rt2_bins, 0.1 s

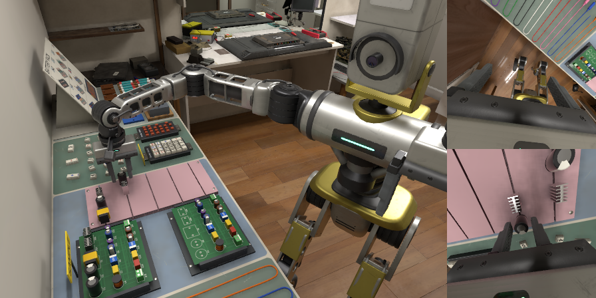R 389 -552 30, 0 0 -100, 91 -42 0, 37. L 361 180 327, 0 0 -100, 0 -100 0, 110. Base. Camera 742 162 639, -62 -54 -57, -66 75 0

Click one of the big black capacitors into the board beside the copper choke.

0 128 128 128 128 128 128 254 128 128 128 128 128 128 0 128 128 128
